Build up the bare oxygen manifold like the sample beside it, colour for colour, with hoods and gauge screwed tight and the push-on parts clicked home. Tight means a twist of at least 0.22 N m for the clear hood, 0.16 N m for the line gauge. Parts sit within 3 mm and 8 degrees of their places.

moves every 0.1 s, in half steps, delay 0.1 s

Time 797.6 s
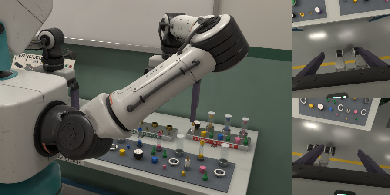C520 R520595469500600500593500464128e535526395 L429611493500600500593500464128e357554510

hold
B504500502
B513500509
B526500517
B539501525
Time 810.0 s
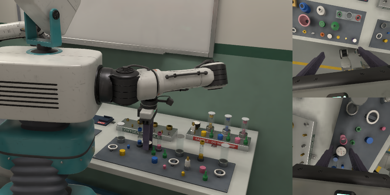C520 R506665552500600500478500402058e557572503 L398611556500600500600500491128e325556543

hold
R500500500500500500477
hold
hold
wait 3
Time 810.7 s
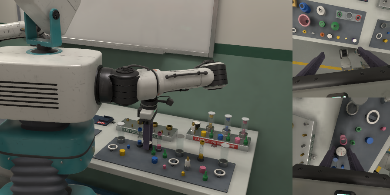C520 R506665552500600500478500402039e557572503 L398611556500600500600500491128e325556543

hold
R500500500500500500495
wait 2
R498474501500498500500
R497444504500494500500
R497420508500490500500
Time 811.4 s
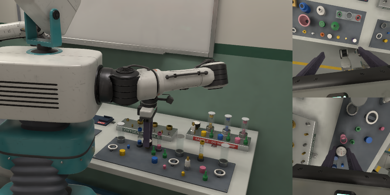C520 R505659552500600500480500402038e558570502 L398611556500600500600500491128e325556543

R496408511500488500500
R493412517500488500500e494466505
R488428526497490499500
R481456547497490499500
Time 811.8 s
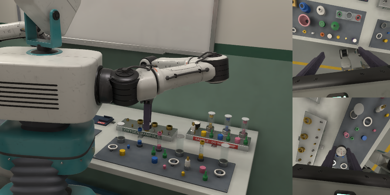C520 R504640556500600500489500401038e557563503 L398611556500600500600500491128e325557543

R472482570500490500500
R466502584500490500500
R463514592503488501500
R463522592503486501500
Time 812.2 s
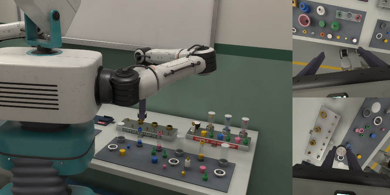C520 R497639574500600499497499400038e547562518 L398611556500600500600500491128e326557543

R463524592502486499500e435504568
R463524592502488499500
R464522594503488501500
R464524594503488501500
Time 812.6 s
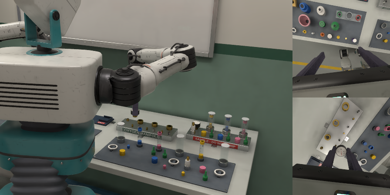C520 R489644591500600498506498400038e535563530 L398611556500600501600500491128e326557543

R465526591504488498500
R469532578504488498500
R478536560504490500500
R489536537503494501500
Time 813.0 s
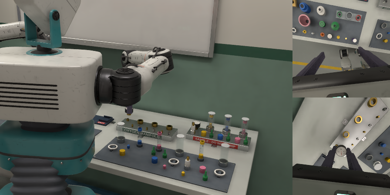C520 R481651610499600499516499401038e512572543 L398611556500600500600500491128e325557543

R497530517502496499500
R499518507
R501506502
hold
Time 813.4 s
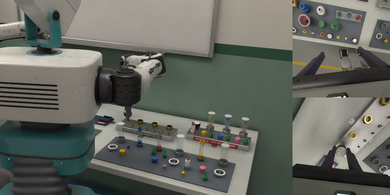C520 R481655613500600500518500402038e509575544 L398611556500600500600500491128e325557543

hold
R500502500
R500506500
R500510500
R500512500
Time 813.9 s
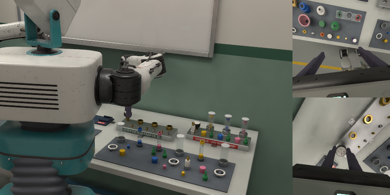C520 R481656613500600500518500402038e509575544 L398611556500600500600500491128e325557543

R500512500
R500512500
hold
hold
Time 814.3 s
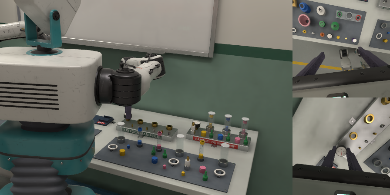C520 R481658613500600500518500402038e508576544 L398611556500600500600500491128e325557543

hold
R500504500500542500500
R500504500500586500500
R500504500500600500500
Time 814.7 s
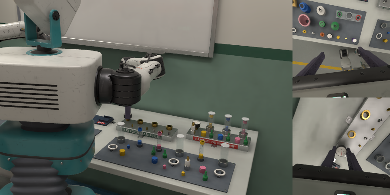C520 R481658613500600500496500400038e508576544 L398611556500600500600500491128e325557543

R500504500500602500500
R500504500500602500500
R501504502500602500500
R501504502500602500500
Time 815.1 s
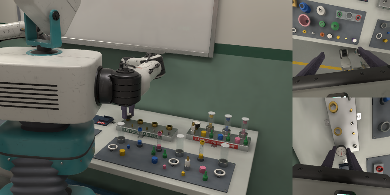C520 R481658613500600500428500431038e508576544 L398611556500600500600500491128e325557543

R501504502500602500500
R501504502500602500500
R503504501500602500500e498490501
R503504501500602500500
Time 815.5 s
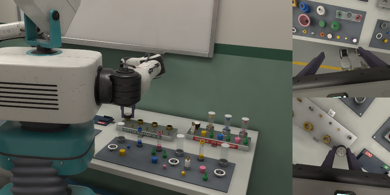C520 R481658613500600500401500510038e508575544 L398611556500600500600500491128e325557543

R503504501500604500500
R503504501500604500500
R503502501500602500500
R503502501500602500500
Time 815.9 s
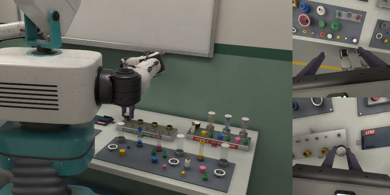C520 R481658613500600500429500570038e507574544 L398611556500600500600500491128e325557543

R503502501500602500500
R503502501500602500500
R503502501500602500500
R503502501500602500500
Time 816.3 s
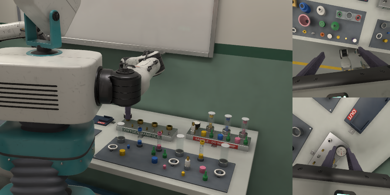C520 R481658613500600500498500600038e507573545 L398611556500600500600500491128e325557543

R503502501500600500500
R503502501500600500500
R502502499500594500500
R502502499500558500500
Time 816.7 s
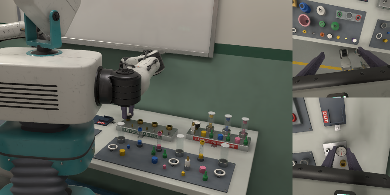C520 R481658613500600500574500568038e507572545 L398611556500600500600500491128e326557543

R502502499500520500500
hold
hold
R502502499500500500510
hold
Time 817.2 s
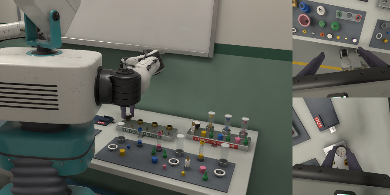C520 R481658613500600500579500561038e507572545 L398611556500600500600500491128e325557543

hold
hold
R500500500500498500500
R498500501500486500500
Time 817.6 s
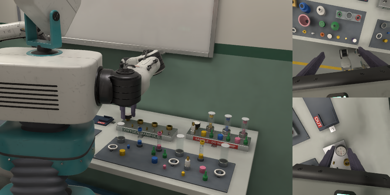C520 R481659613500600500579500561048e507572545 L398611556500600500600500491128e326557543

R498498501500468500500
R498498501500438500500
R500500500500408500500
R500500500500396500500
